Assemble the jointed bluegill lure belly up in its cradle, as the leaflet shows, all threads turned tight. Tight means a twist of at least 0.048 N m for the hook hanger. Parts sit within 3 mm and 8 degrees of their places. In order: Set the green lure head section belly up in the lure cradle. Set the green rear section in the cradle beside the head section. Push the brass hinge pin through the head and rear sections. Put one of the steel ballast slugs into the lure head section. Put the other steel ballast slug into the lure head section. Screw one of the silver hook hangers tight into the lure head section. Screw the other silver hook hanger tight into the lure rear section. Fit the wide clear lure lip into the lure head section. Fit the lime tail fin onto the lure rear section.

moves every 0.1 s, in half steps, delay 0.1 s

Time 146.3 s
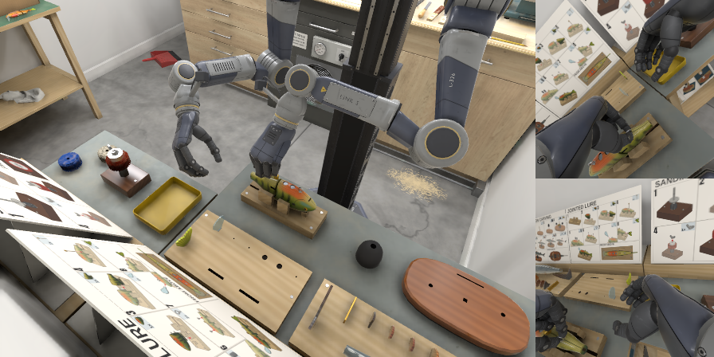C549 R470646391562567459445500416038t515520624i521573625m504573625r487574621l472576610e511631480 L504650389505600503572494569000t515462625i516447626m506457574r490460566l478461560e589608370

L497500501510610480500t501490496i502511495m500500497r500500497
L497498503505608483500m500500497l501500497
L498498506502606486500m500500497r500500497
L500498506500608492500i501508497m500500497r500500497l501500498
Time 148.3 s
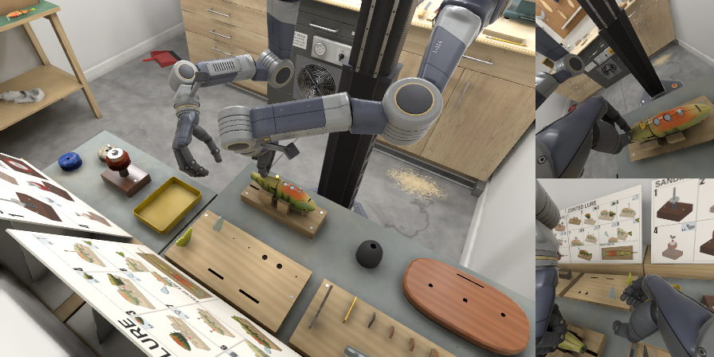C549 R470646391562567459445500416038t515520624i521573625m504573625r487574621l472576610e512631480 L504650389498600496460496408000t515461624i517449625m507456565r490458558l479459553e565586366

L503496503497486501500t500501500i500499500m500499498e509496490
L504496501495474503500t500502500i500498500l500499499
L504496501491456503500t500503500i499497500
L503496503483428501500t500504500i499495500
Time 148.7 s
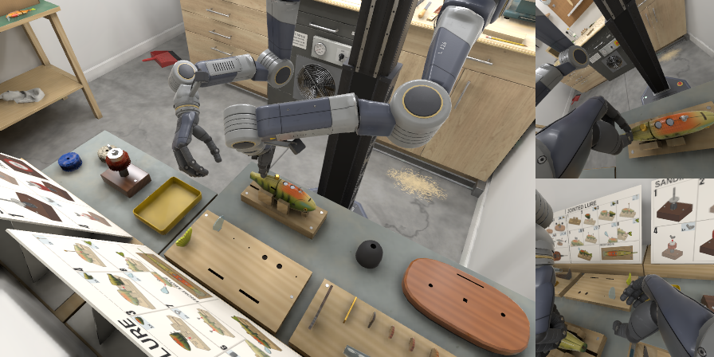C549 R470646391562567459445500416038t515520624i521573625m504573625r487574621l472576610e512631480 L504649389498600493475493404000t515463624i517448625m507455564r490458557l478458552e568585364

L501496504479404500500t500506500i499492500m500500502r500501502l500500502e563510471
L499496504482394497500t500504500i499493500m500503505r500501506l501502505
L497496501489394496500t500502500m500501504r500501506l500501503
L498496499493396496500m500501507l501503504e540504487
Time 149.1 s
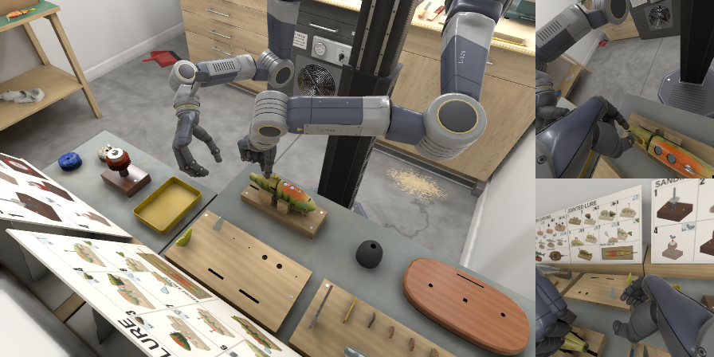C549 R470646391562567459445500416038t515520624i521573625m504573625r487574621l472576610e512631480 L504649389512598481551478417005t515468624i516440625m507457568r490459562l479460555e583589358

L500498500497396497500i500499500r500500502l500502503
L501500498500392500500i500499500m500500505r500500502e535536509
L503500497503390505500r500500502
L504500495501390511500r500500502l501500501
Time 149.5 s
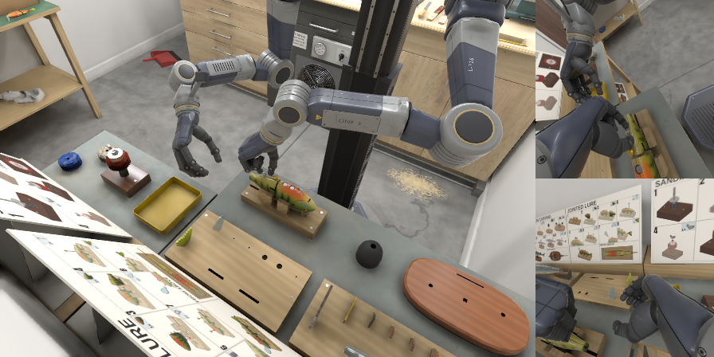C549 R470646391562567459445500416038t515520624i521573625m504573625r487574621l472576610e511631480 L504649389522597493593477470006t515468624i516438625m507457573r490460564l478462558e589592357

L506502495498394514500l501499501
L506504500495394517500
L506504502490390518500
L505504504486388517500e458546556
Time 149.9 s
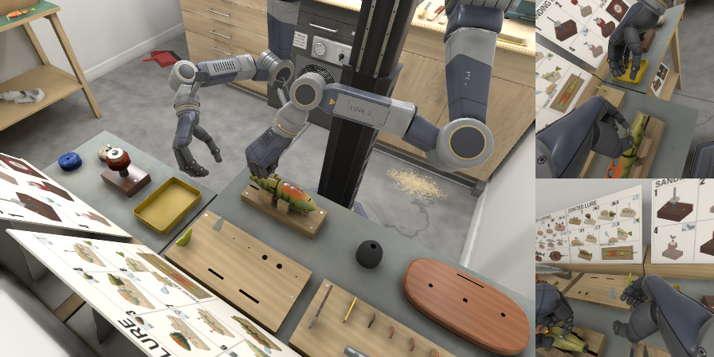C549 R470646391562567459445500416038t515520624i521573625m504573625r487574621l472576610e511631480 L504649388508600505582491556006t515468624i516438625m507457574r490460566l479461559e593607367

L505504504484390512500
L503504503488422505500
L503502503494468500500
L504500501498494499500
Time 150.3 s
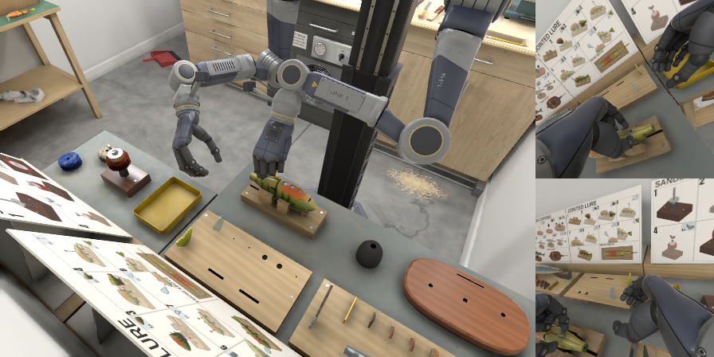C549 R470646391562567459445500416038t515520624i521573625m504573625r487574621l472576610e511631480 L504650389500600500541500591006t515468624i516438625m507457574r490460566l479461559e584611375

hold
L504500501
hold
hold
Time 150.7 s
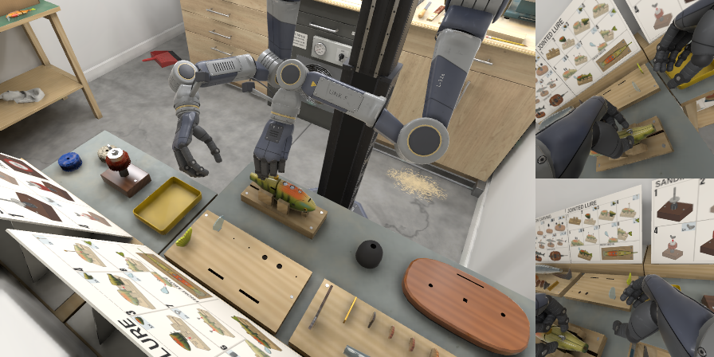C549 R470646391562567459445500416038t515520624i521573625m504573625r487574621l472576610e511631480 L505650388500600500540500592006t515468624i516438625m507457574r490460566l479461559e584611376

L501500503
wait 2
Lt500499500i500501500
L502500501500504500500t500496500i500504500
L502500501500508500500
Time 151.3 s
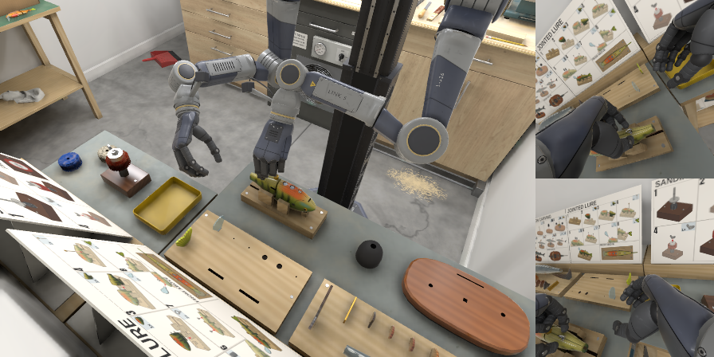C549 R470646391562567459445500416038t515520624i521573625m504573625r487574621l472576610e511631480 L504650389500600500540500592006t515468624i516438625m507457574r490460566l479461559e583611376

L502498501500510500500t500496500i500505500
L502498501500516500500t500496500i501505500
L502498501501528498500i501505500e521492479
L500500500509562492500t500496500i501505500
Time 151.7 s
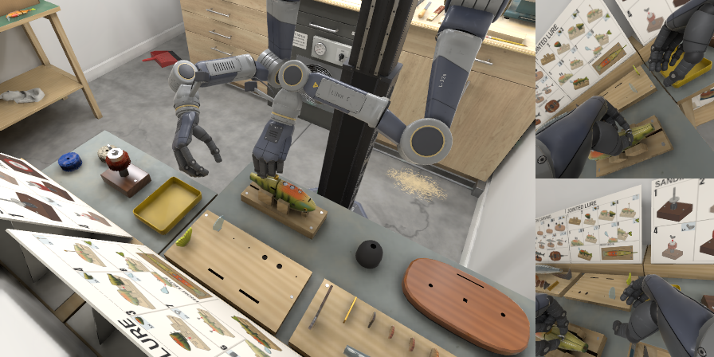C549 R470646391562567459445500416038t515520624i521573625m504573625r487574621l472576610e511631480 L504650389500600500548500588000t515463624i516443626m507457574r490460566l479461559e585611375

L498500499515596486500t500496500i500505500e551462445
L498498499514608483500t500499500i500502500
L498498499510608482500t500495498i501506497m500500499r500500499
L497498503507608483500t501491496i502509496m500500497r500500497l500500498
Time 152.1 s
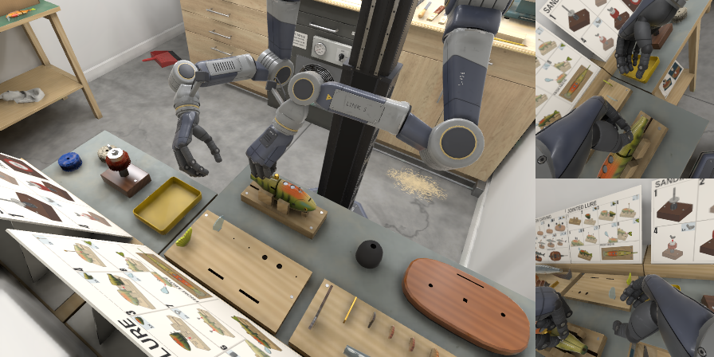C549 R470646391562567459445500416038t515520624i521573625m504573625r487574621l472576610e511631480 L504650389512599504589488543000t515462625i516447626m507457574r490460566l479461559e593604365

L498498506502608486500t501488495i502510495
L500498506500608492500i501507497m500500497r500500497l501500497e471454478
L504498508499608496500t501483495i502510496m500500497r500500497
L505498506502608501500t501485496i502511496m500500497l501499498
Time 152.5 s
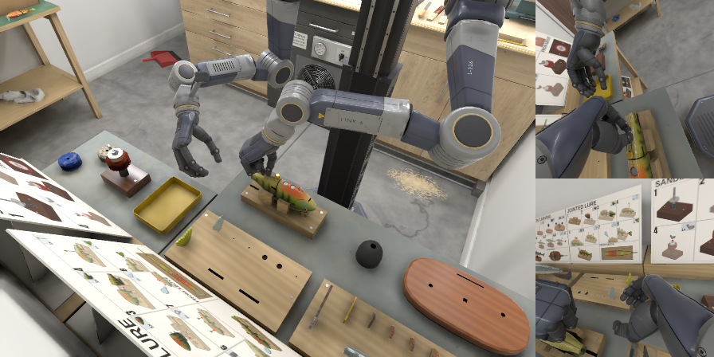C549 R470646391562567459445500416038t515520624i521573625m504573625r487574621l472576610e512631480 L504650389522597491591477466000t516461624i517450625m507457571r490460563l479461557e589593358

L505498504505608504500m500500497r500500497l500500498
L506498502509608505500
L506500500515608505500i501513495m500500497r500500497l500500498e447486515
L504500499520610502500
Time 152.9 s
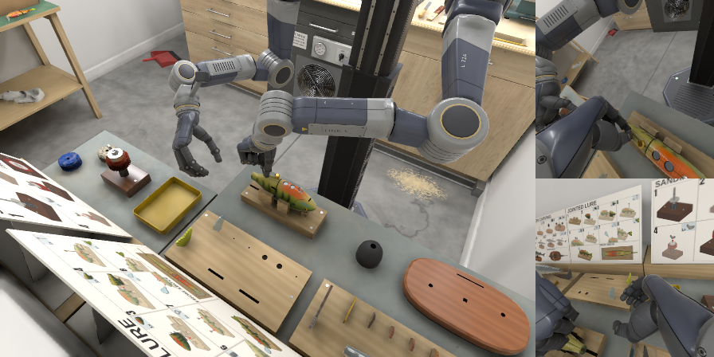C549 R470646391562567459445500416038t515520624i521573625m504573625r487574621l472576610e512631480 L504650389508598482538480410000t515459624i517449626m507457567r490460560l479460554e582590359

L503498497523612501500m500500497r500499498l500499498
L503498499519586500500
L502498501509542499500
Lt501489496i502510496m500499499r499499499l500499499
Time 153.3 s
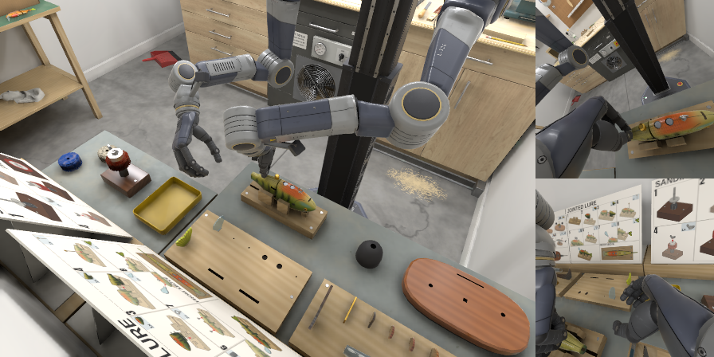C549 R470646391562567459445500416038t515520624i521573625m504573625r487574621l472576610e512631480 L504650389498600496465496406000t515459624i517449625m507456564r491459558l479460552e567586365

Lt500493498i501507498
L504498499t500494498i501505498m500499501r499499500l500499500
Lm500500502r500500501l500500501
Li501506498m500500503r500500502
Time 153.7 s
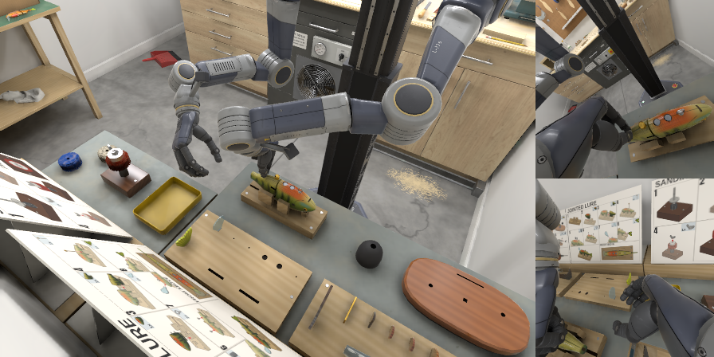C549 R470646391562567459445500416038t515520624i521573625m504573625r487574621l472576610e512631480 L504650389498600497460496408000t515460625i517449625m507456563r490458557l478459552e565586366

L502498501l501501502
hold
hold
hold
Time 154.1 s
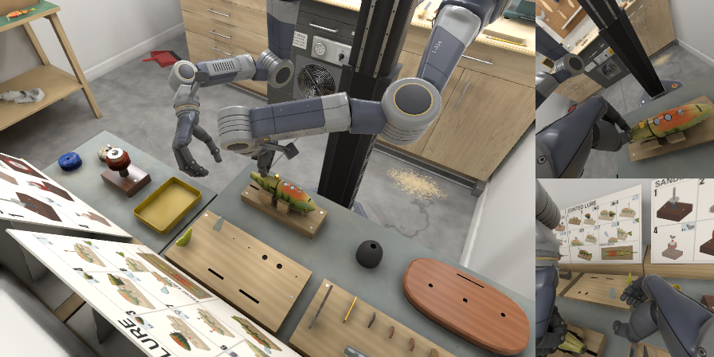C549 R470646391562567459445500416038t515520624i521573625m504573625r487574621l472576610e512631480 L504650389498600497460496408000t515459624i517449626m507456566r490458559l479459554e565586366

L504498501497494501500t500497499i500503499
L502496501497486501500t500499500i500499500e512496489
L502496501495474503500t500501500i500498500
L503496503491456503500t500503500i500497500
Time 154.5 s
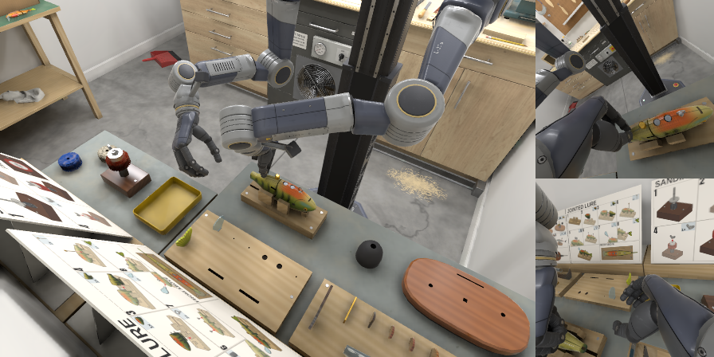C549 R470646391562567459445500416038t515520624i521573625m504573625r487574621l472576610e512631480 L504650389498600495465495406000t515460625i516448626m507456566r490458559l479459554e567586365

L503496505485428502500t500504500i499497500
L501494504482404498500t501508500i499491500m500500502r500501502l500500501e563512473
L499494502482394497500t500507500r500501504
L497496501487394496500t500504500i499494500m500500502r500501505l500500502
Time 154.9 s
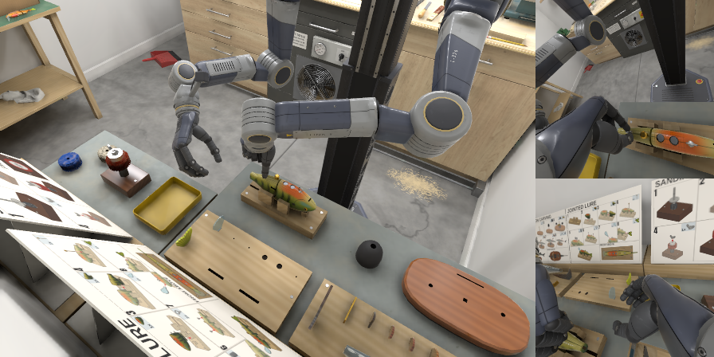C549 R470646391562567459445500416038t515520624i521573625m504573625r487574621l472576610e512631480 L504649389503599484515484402000t515465625i516444626m507456567r490459559l479459554e578588360

L497498501493394496500m500500502r500501504e540504487
L498496499497394497500r500500502l500500502
L501498496500396500500m499500502r500500502
L503500497501396504500m499500502l500500502
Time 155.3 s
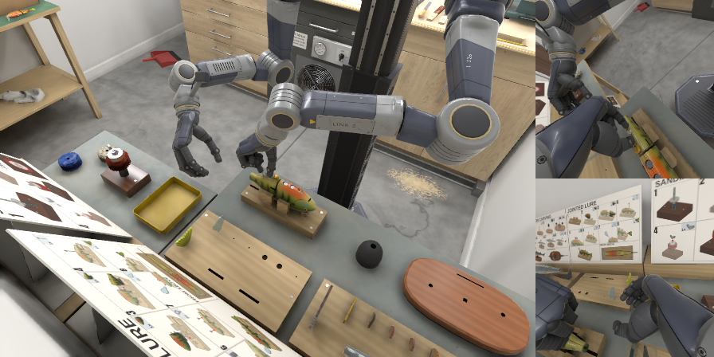C549 R470646391562567459445500416038t515520624i521573625m504573625r487574621l472576610e511631480 L504648389519597486579476444007t515469625i515438626m507456569r490460564l478460556e587590357

L503502497501394509500
L505502497500394515500i500501500m500500502e521540521
L506504500495394517500m500500502l500501501
L508504502490390518500
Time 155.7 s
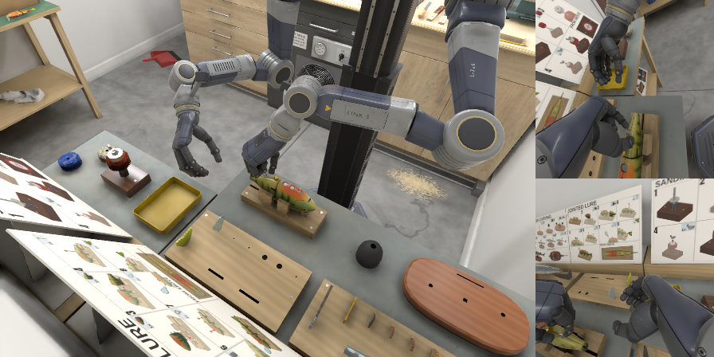C549 R470646391562567459445500416038t515520624i521573625m504573625r487574621l472576610e511631480 L504649388517599503597483517007t515469625i515438626m506456571r490460566l478460558e593597359

L506504502486388517500m500500502e461552553
L503504503486390512500l501500501
L503504503487418507500m500501501l501500501
L505502504493462502500
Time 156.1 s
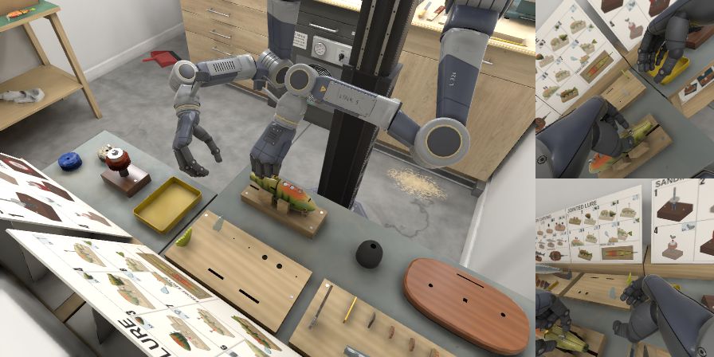C549 R470646391562567459445500416038t515520624i521573625m504573625r487574621l472576610e511631480 L504649389500600502548498588006t515469625i515439626m506456574r490460566l478460559e584609373

hold
hold
hold
hold
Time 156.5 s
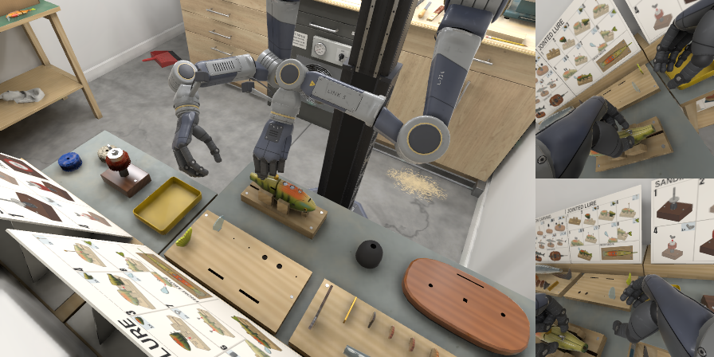C549 R470646391562567459445500416038t515520624i521573625m504573625r487574621l472576610e511631480 L504650389500600500540501592006t515469625i515439626m506457574r490460566l479460559e583609374

L501500503
hold
L501500503
hold
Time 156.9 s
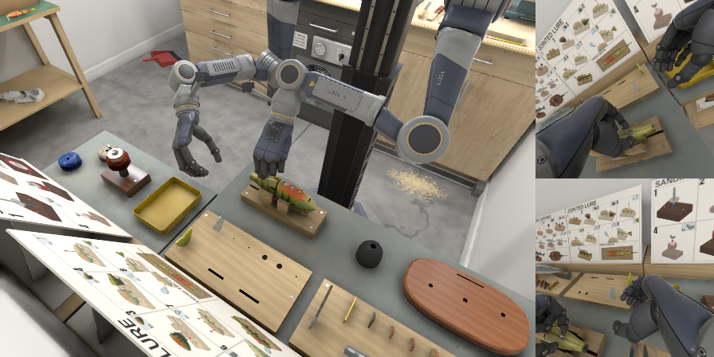C549 R470646391562567459445500416038t515520624i521573625m504573625r487574621l472576610e511631480 L504650389500600500540500592006t515469625i515439626m506457574r490460566l479460560e583609374

hold
L504500501500502500500t500493500i501506500
L504500501500504500500
L502498501500506500500i501506500
L502498501500510500500t500494499i501506499
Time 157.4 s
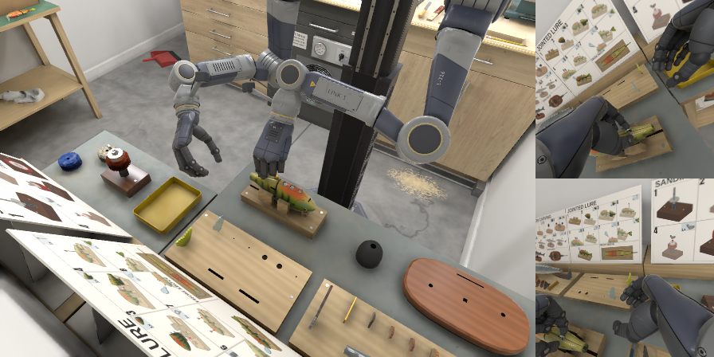C549 R470646391562567459445500416038t515520624i521573625m504573625r487574621l472576610e511631480 L504650389500600500541500591000t515464625i516443626m506457574r490460566l479460560e583609374

L502498501500516500500t500498499i500504499e511492485
L502500501503530499500t501493498i501507498m500500499r500500499l500500499
L501498498509562492500t501490497i501510497m500500497r500500497l500500497
L499498497515594486500t500491497i501508497e550460446
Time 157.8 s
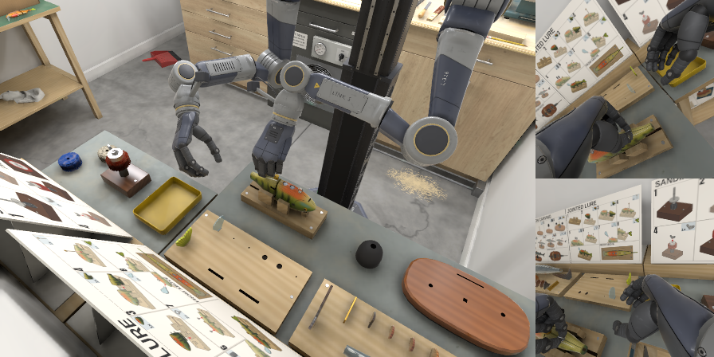C549 R470646391562567459445500416038t515520624i521573625m504573625r487574621l472576610e511631480 L504650389501600500554499584000t515460624i516447625m506457574r490460566l479460559e586608371

L498498499514608483500m500500497r500500497
L497498501510610482500t500490496i501509496m500500497r500500497l501499498
L497498503505606483500t501489496i502510496m500500497l501499498e493440462
L498498506502604486500m500500497r500500497l501499498
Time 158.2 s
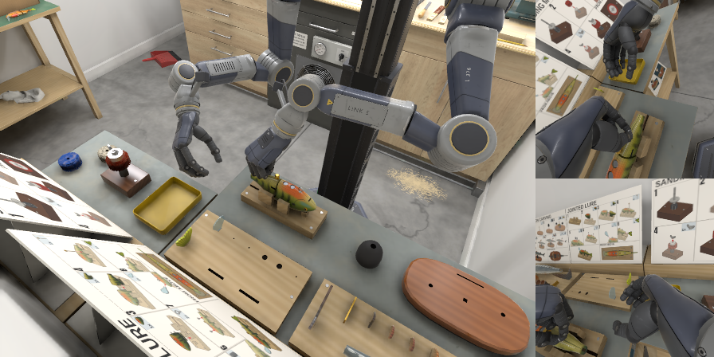C549 R470646391562567459445500416038t515520624i521573625m504573625r487574621l472576610e511631480 L504650389516599503596484524000t515459624i517448625m506457570r490460562l479460556e593598360

L500496508500604492500m500500497r500500497l500500498e471448478
L500496506501602496500e468458488
L503496505503602499500m500500497r500499497l500500498
L505498506503604503500
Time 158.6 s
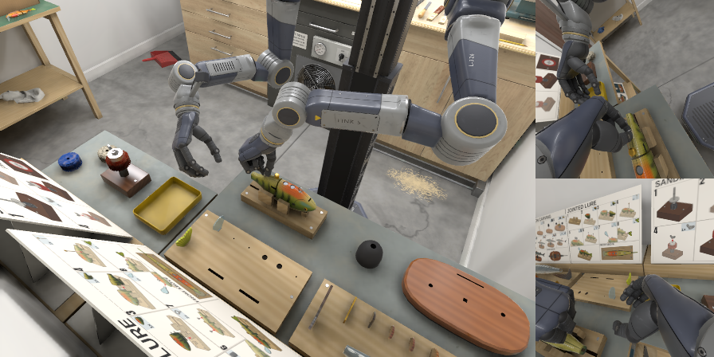C549 R470646391562567459445500416038t515520624i521573625m504573625r487574621l472576610e512631480 L504650389519597486579476443000t515459624i517448625m506457566r490460559l479460553e585587356

L506498502506604506500
L506498500513606506500t499490496m500499498r500499499l500499499e455496516
L506500500518608503500
L505500497521610500500
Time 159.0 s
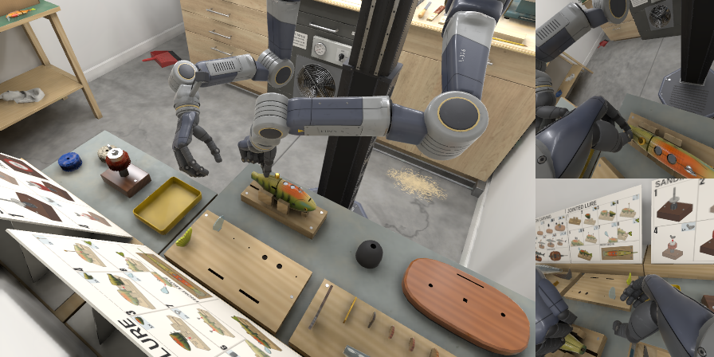C549 R470646391562567459445500416038t515520624i521573625m504573625r487574621l472576610e512631480 L504650389505598483525482405000t516459624i517449625m506456564r490459557l478459552e579586358

L503500499521598498500m500499499r499499499l500500499
L502498501513558498500e445484529
L502498501
hold
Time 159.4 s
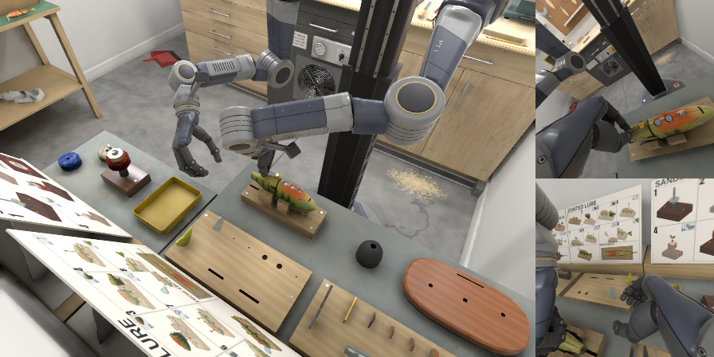C549 R470646391562567459445500416038t515520624i521573625m504573625r487574621l472576610e512631480 L504650389498600497461496408000t515459624i517449625m506455563r490458556l478458551e565584365

hold
hold
hold
hold
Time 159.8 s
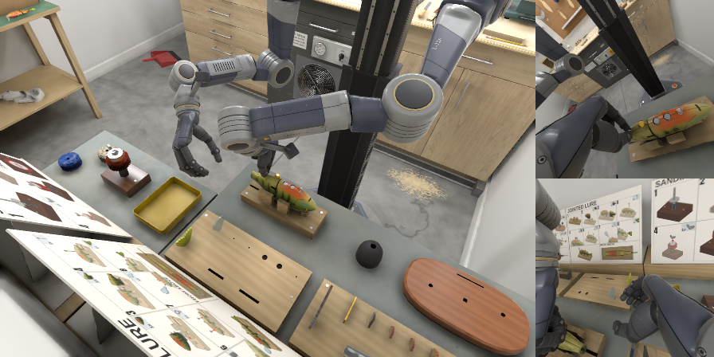C549 R470646391562567459445500416038t515520624i521573625m504573625r487574621l472576610e512631480 L504650389498600496460496408000t515459624i517449625m506455563r490458556l478459551e565584365

L503498499
hold
hold
hold
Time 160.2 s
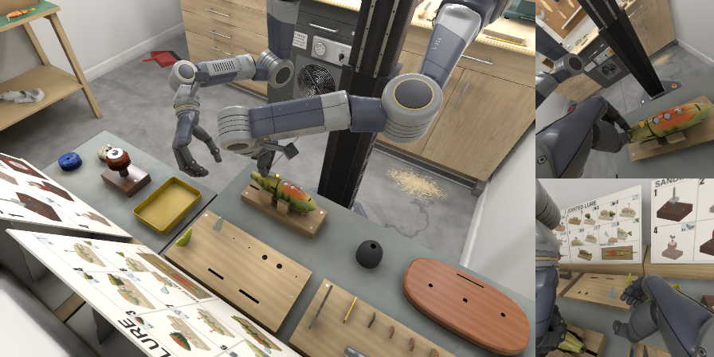C549 R470646391562567459445500416038t515520624i521573625m504573625r487574621l472576610e512631480 L504650389498600496460496408000t515459624i517449625m506455563r490458556l478459551e565584365

L504498501499494502500t500493498i500506498
L503496503497486501500t500498500i500501500
L501496503493474502500t500501500i500499500
L501496503489456503500t500502500i500498500
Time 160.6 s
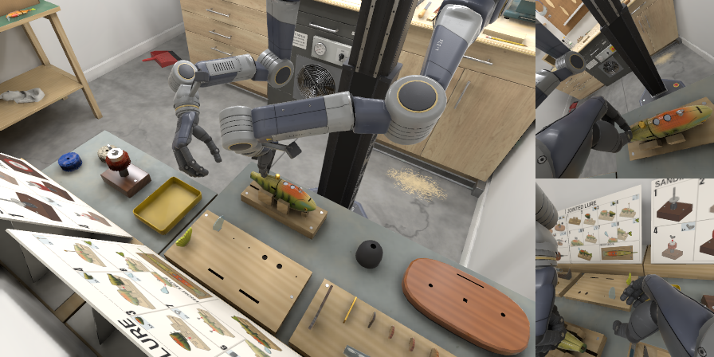C549 R470646391562567459445500416038t515520624i521573625m504573625r487574621l472576610e512631480 L504650389498600495465495406000t515459624i517448625m506455562r490458556l478459551e566584364

L501496503485428502500t501503499i500497499e556506469
L501494503481404500500t501505500i500494500m500500501r500500501l500500501
L501494504482394497500t501507500i499491500m500501505r500500503l500501504
L499494504487394496500t500507500i498491500m500503506r500501503l500501503e546498481
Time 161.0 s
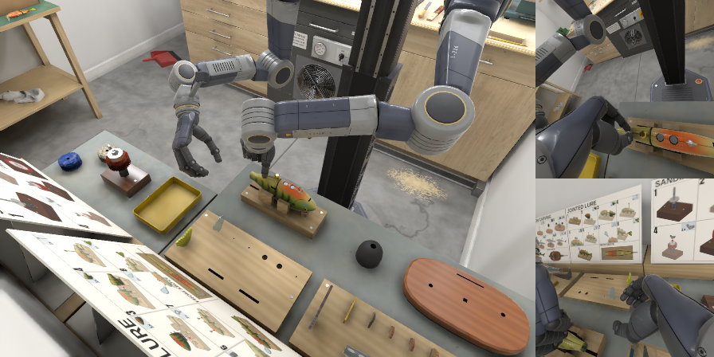C549 R470646391562567459445500416038t515520624i521573625m504573625r487574621l472576610e512631480 L504649389503599484515483403000t515463624i517445625m506455563r490458556l478459551e578586358

L497496501493394496500t500503500i499495500m500501505r500502507l501502505
L498498499497396497500i499499500m500502505r500500504l501500503e537532503
L501500498500394500500i500501501r500500503l500500503e540562521
L501500496503390505500m500501503r500500502l500500502
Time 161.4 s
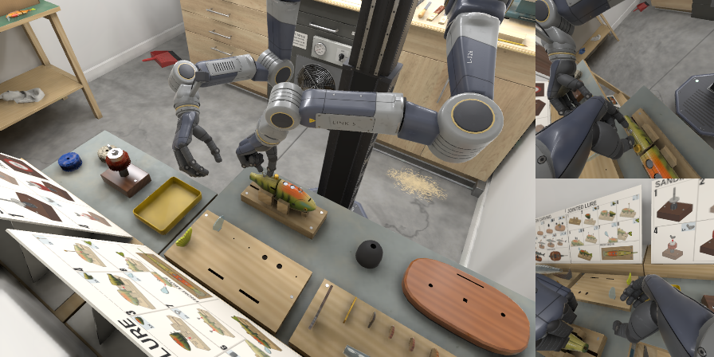C549 R470646391562567459445500416038t515520624i521573625m504573625r487574621l472576610e511631480 L504648389519597486579476443007t515469624i516437625m506457569r490459562l478460556e586588356

L506502495501390511500m500500502r500500502
L507504498498392514500r500500502
L506504500495392517500m500499502r500500502l501500501
L506504500490392518500
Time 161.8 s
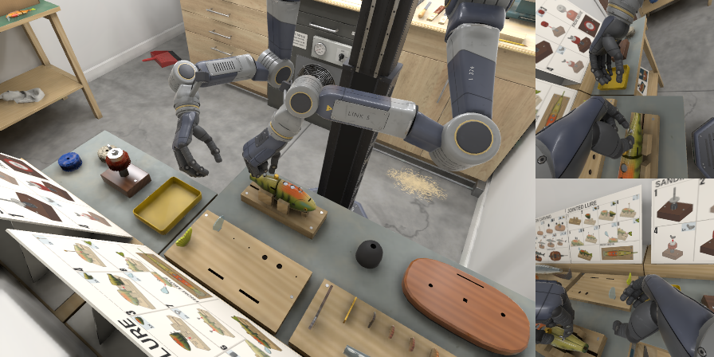C549 R470646391562567459445500416038t515520624i521573625m504573625r487574621l472576610e512631480 L504649389517599503597483519006t515469624i516438626m506458572r490459564l478460558e594600362

L506506502486390517500e460546555
L505506504486390512500m500499501r500501501l500501501
L505504504490422505500
L505502504494466500500
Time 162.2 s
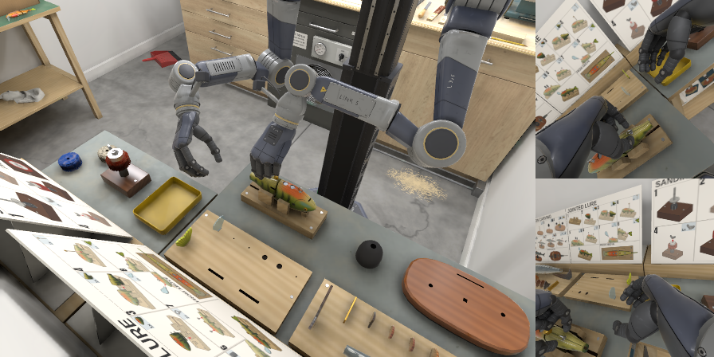C549 R470646391562567459445500416038t515520624i521573625m504573625r487574621l472576610e511631480 L504650388500600502553498585006t515469624i516438626m506457574r490459566l479461559e587611373

hold
hold
hold
hold
